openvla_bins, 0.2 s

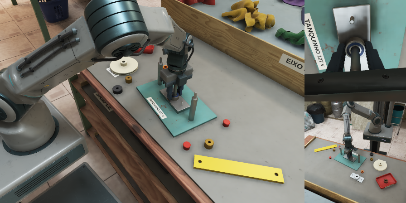R 87 -29 893, 1 71 70, 88 -34 33, 34. Base. Camera 661, 0 -71 -70

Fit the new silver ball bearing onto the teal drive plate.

128 126 127 128 128 128 0 128 128 128
